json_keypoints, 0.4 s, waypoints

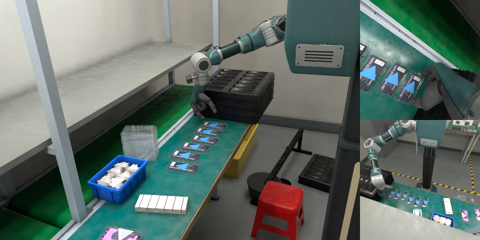R 451 -246 56, -58 0 -82, 81 -12 -57, 39, tips 15 10 125, 15 82 126, 6 44 72, -10 41 62, -22 40 56. Base. Camera 9 900 598, 41 -81 -42, -90 -42 -6
{"arm": {"points": [519.7, -245.7, 153.7, 426.9, -242.1, 72.2, 474.5, -249.3, 38.8], "thumb": [15.0, 9.6, 124.6], "index": [15.2, 82.0, 125.9], "middle": [6.3, 44.3, 71.8], "ring": [-9.7, 41.1, 61.9], "little": [-22.1, 39.9, 56.5]}, "base": [0.0, 0.0, 0.000]}

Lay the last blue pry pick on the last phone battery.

{"arm": {"points": [479.2, -239.3, 243.9, 399.6, -238.2, 149.0, 455.1, -242.4, 122.4], "thumb": [15.1, 7.5, 124.6], "index": [15.4, 85.4, 125.7], "middle": [6.3, 43.7, 74.3], "ring": [-9.7, 41.2, 64.4], "little": [-21.6, 40.0, 58.1]}, "base": [-0.2, -0.1, 0.000]}
